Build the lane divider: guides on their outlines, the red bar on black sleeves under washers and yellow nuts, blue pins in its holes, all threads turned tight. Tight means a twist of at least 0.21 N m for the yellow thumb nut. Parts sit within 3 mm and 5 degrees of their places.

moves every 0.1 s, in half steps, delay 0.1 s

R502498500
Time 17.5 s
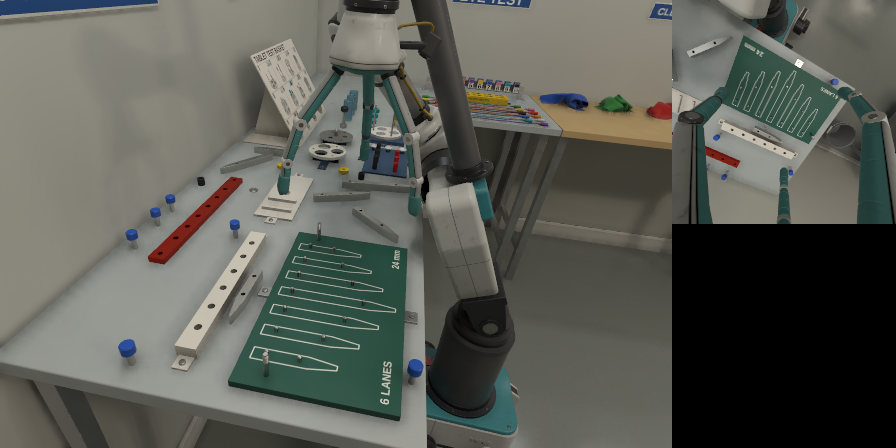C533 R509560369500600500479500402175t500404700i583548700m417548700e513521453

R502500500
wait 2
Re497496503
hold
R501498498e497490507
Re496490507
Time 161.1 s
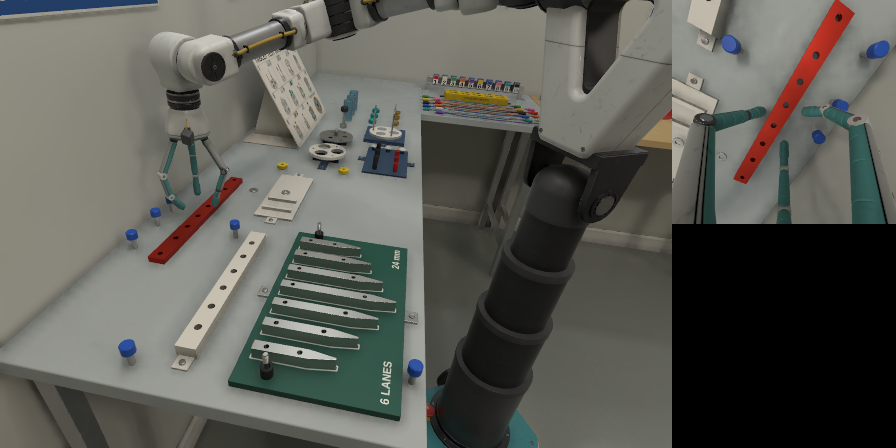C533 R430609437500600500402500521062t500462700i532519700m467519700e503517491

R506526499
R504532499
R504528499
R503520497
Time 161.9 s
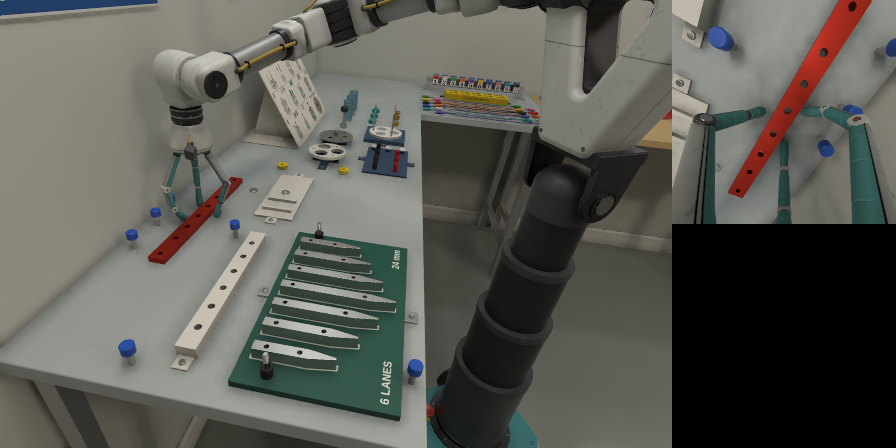C533 R430617437500600500402500521062t500462700i532519700m467519700e503520489

Rt500513500i493496500m508495500
Rt500512501
Rt500512500
Rt500513499m502499500
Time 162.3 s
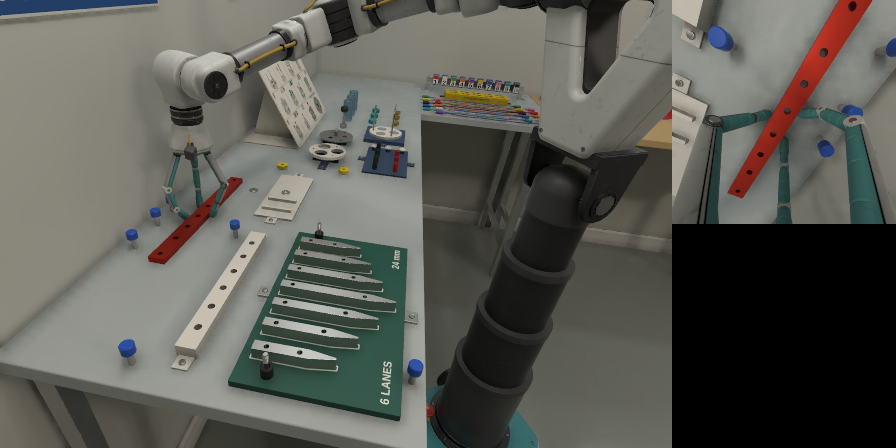C533 R430617437500600500402500521046t500473701i526516700m474515700e503520489

Rt500514499i498498500m502498500
Rt500515498i497496500m502496499
Rt500517496i497492499m503493498
Rt500520494i496489498m503490497
Rt500521494i496486497m504487497
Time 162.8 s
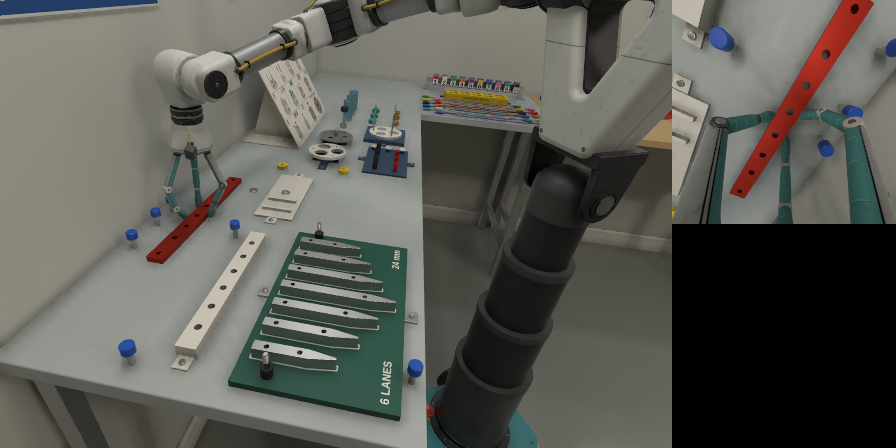C533 R431617437500600500402500521043t500478701i526518700m474518700e503520489

Ri495483496m505483497
hold
hold
R504480499
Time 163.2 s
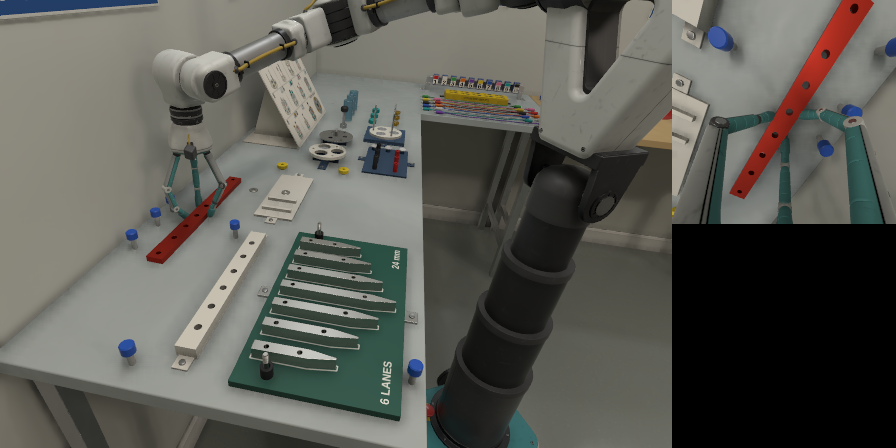C533 R430617437500600500402500521043t500478701i525517699m474517699e503520489

R507460496t500512497i499495500m501495500e498478509
R515424486t500518494i499494500m501494500
R528400471500500500500t500521494i499492500m502492500
R549398447500500498500t500521494i498487499m503488499
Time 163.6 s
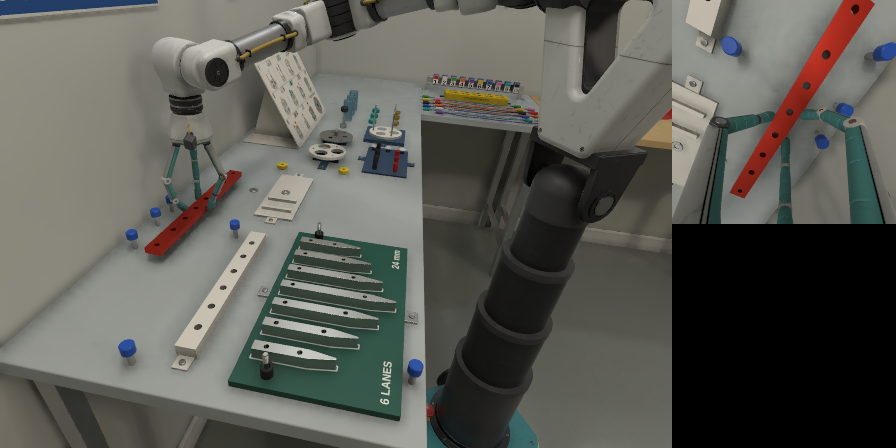C533 R432609436500600500402500521044t500479701i526519700m474519700e503517491

R569416424t500520494i497483498m504483498
R585446406500498498500t500520493i495481496m505480496
R593470398500498498500
R597488395
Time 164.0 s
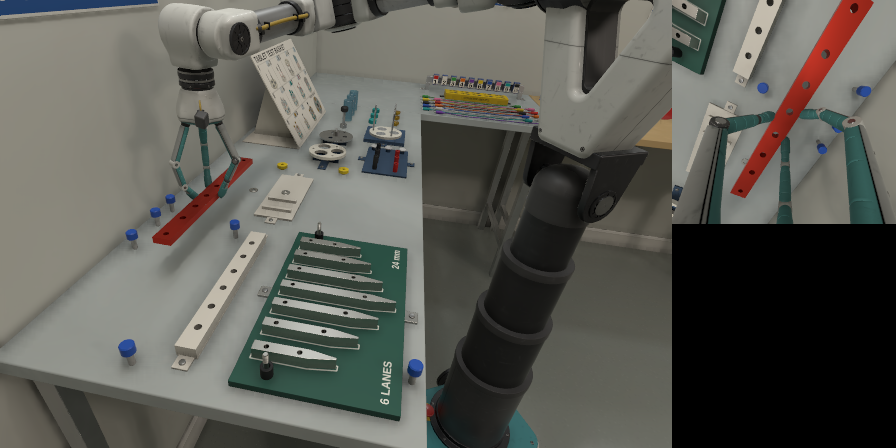C533 R443596423500600500402500520043t500477701i526517700m474516700e503513492

R597494395499498496500e483514471
R599496395e479514464
R599496395
R599496395500498498500
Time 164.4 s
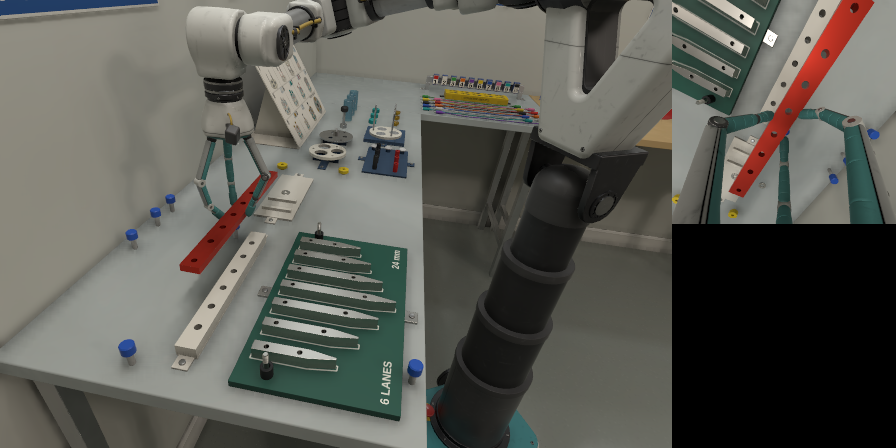C533 R460596405502600500402502519043t500476701i525516700m474515700e501516488

R599496395
R597496395499498496500
R594498400e476526434
R584506411e479524437
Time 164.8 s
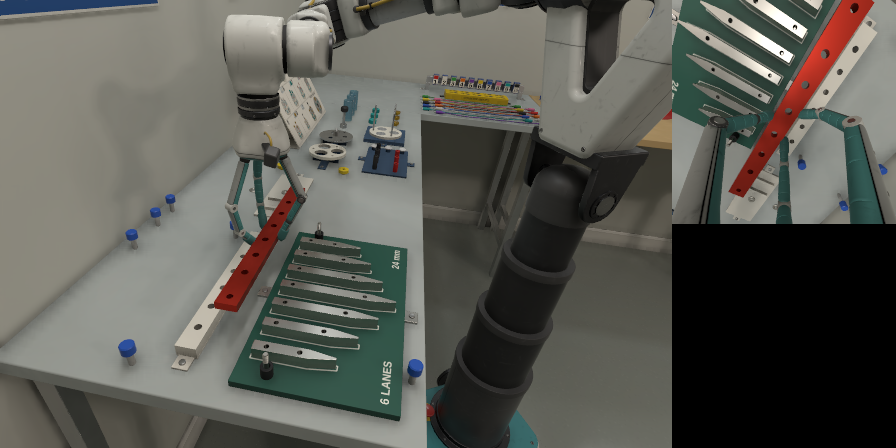C533 R477596386503600499402503518043t500476701i525516700m474515700e496521477

R569516426500500498500
R548524450
R528524471
R514516489
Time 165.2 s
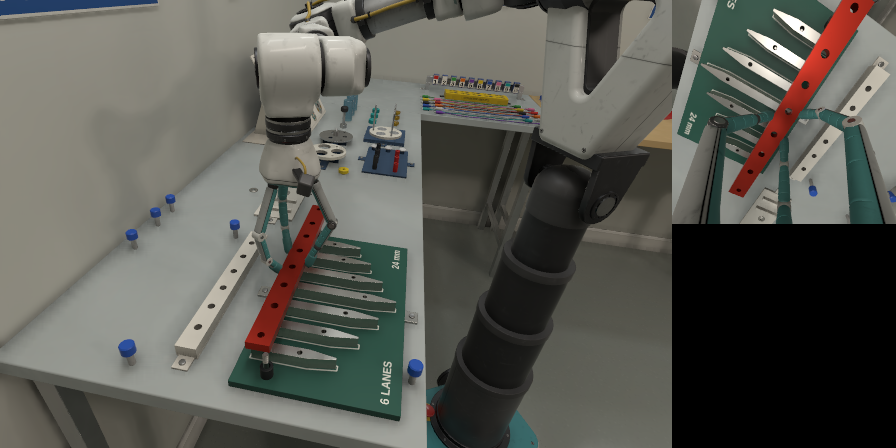C533 R488599374504600500402504518042t500476701i525516700m474515700e493526466

hold
hold
hold
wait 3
R501498498
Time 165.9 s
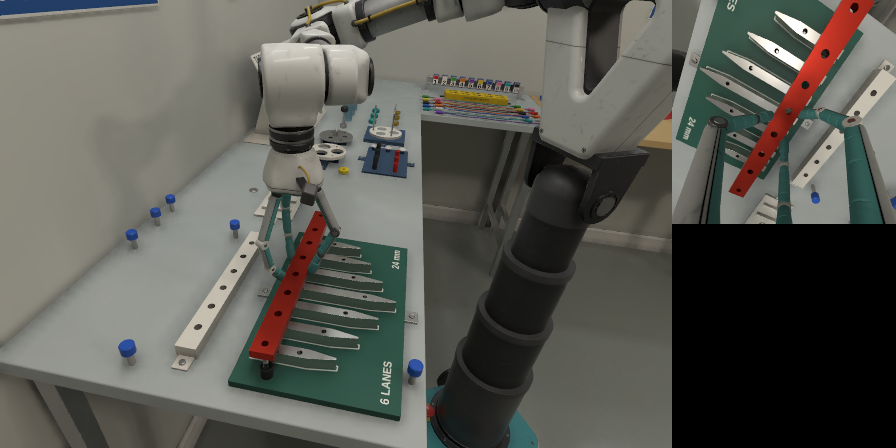C533 R489601374504600499402504518042t500476701i525516700m474515700e494528465

R500502498500498500500
R500506498
R500508498502498500500
R501508498
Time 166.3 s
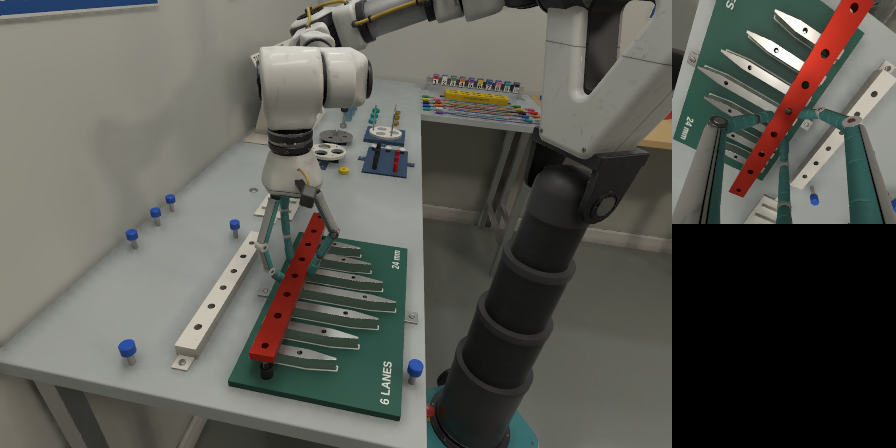C533 R489602374504600499402504517042t500476701i525516700m474515700e494528465

R501508498
R502508500
R504508499
R504508499
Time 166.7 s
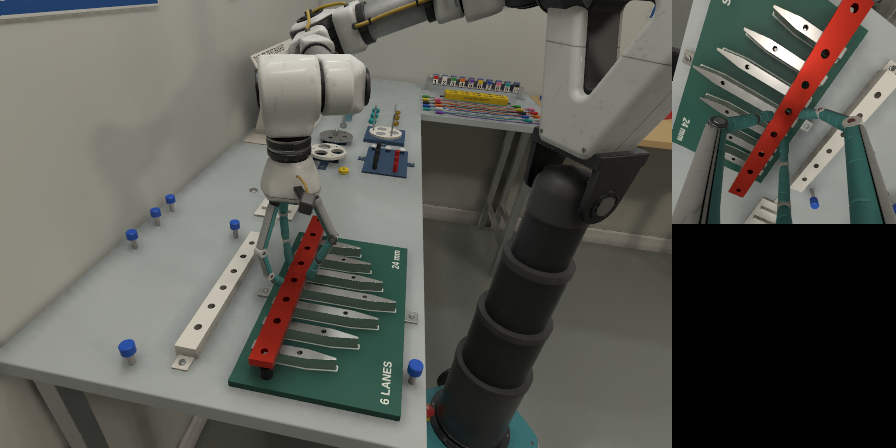C533 R489605374504600500402504517042t500476701i525516700m474515700e494529464

R504510499
R502510500
R502508500
R502508500
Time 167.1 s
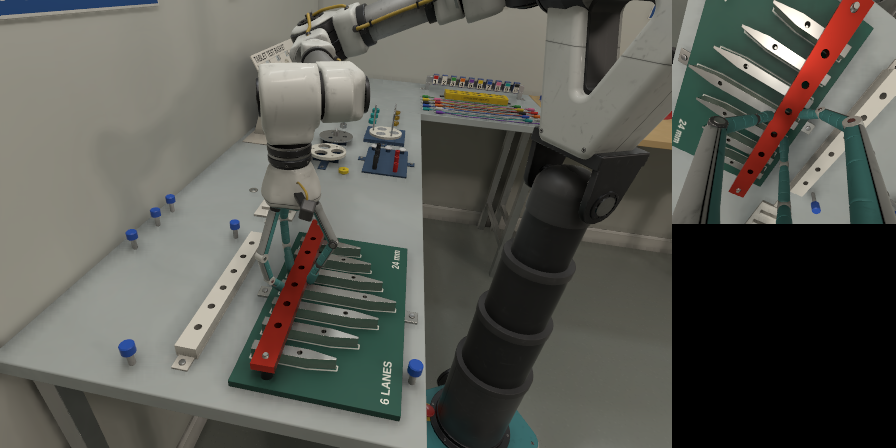C533 R489607374504600500402504517042t500476701i525516700m474515700e494530464

R501508498
R503506497
hold
R504498499
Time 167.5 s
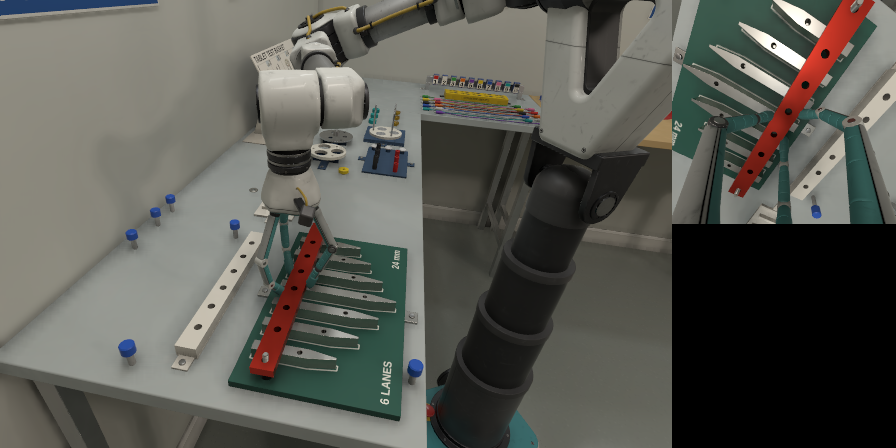C533 R489609373504600500402504517042t500476701i525516700m474515700e495531464

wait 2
Rt500488499i513507500m487507500
R502498500t500489499i513508500m486508500
Rt500489499i514509500m486509500
R502500500t500493500i505504500m495504500
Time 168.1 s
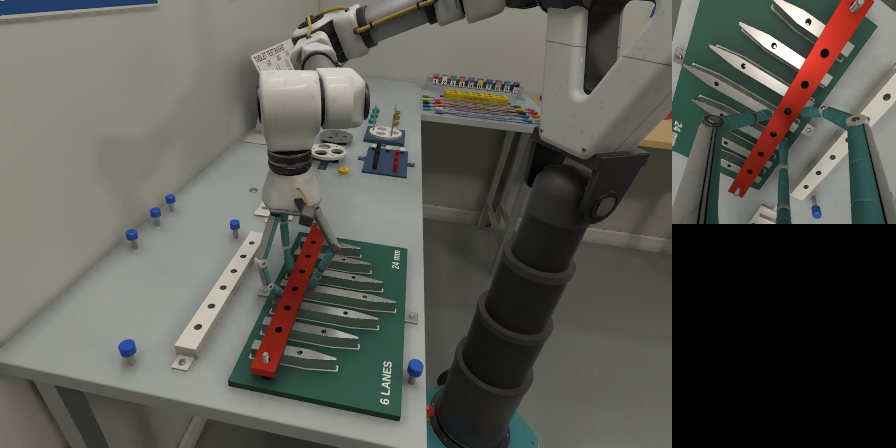C533 R489609374504600500402504517061t500469700i534520700m465519700e495531464

Rt500499500i498499500m502499500
Rt500503500i496497500m504497500
Rt500505500i492494500m505497500
Ri490492500m506496500
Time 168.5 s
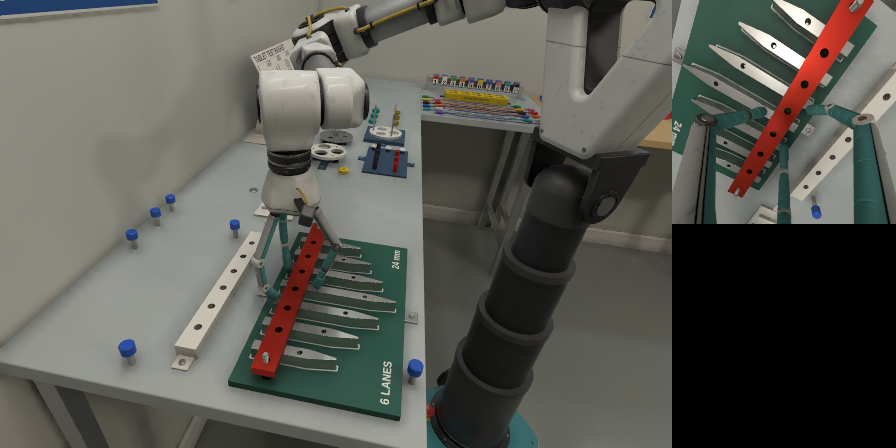C533 R489609374504600500402504517069t500464700i537523699m463522700e495531464

Ri490492500m502498500
Ri495496500
Ri504502500m499501500
Ri511506500
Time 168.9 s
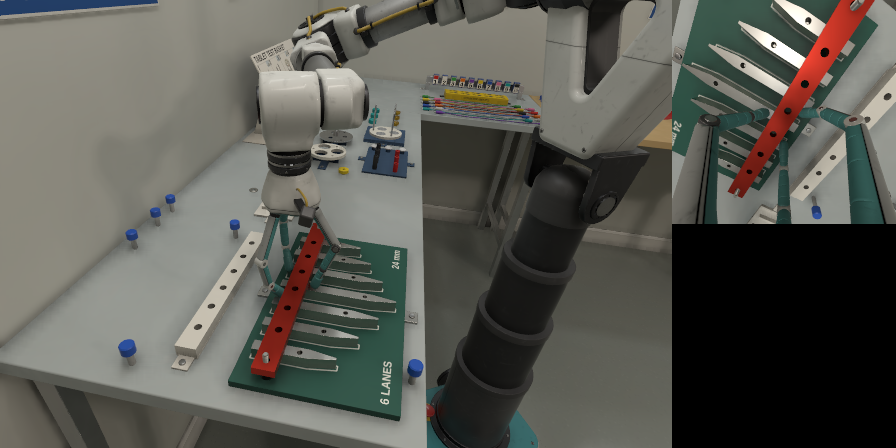C533 R489609374504600500402504517055t500468700i528516700m467519700e495531464

Ri513508500m499501500
R501496498i508505500
R501486498i508505500
R501476498i504503500
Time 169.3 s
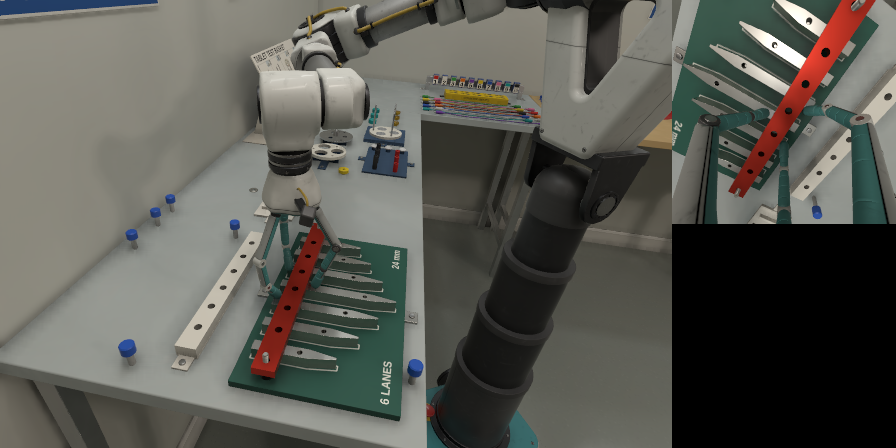C533 R489609374504600500402504517063t500468700i537522699m466520700e495531464

R502466500t500501500i498499500
R502464500i495497500
R502474500i495496500
Ri497498500
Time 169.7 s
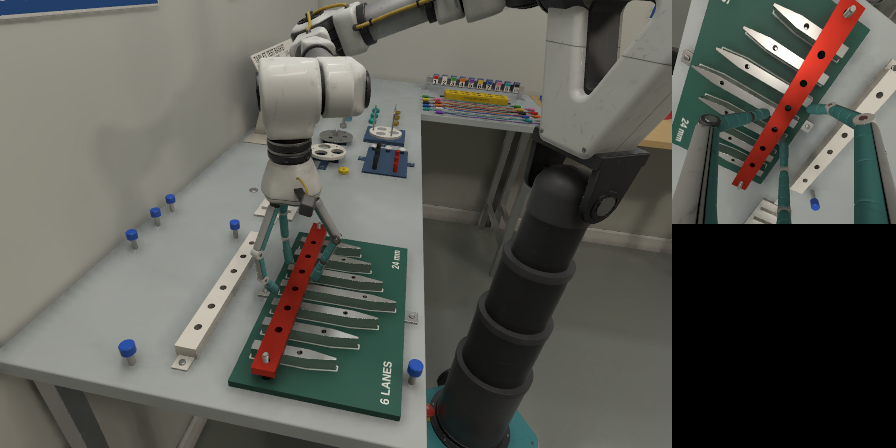C533 R489604374504600500402504517064t500468700i538523699m466520700e494529465

Ri498499500
hold
hold
Rt500497501i502501501m497502501
Rt500481503i514508503m485508503
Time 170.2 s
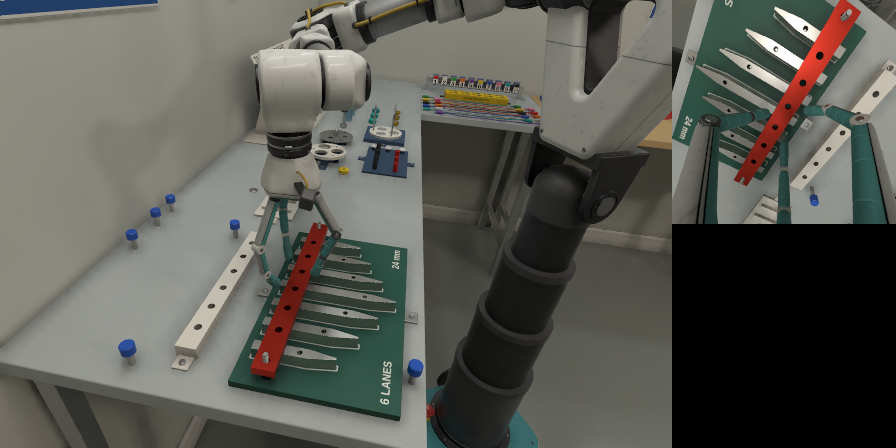C533 R489603374504600500402504517062t500469700i535520699m466520700e494529465

Rt500461504i531518504m469518503
Rt500446499i537521500m462522499
Ri533519496m467519496
Rt500477495
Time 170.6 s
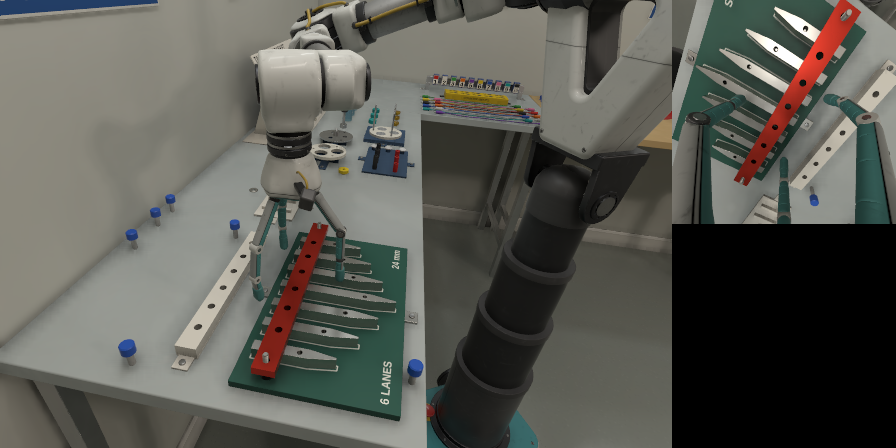C533 R489603374504600500402504517151t500418703i571541703m429541702e494529465

hold
Rt500496499
hold
R501488504t500507500i495497500m505497500
R497474513500498502500t500513500i490494500m510494500
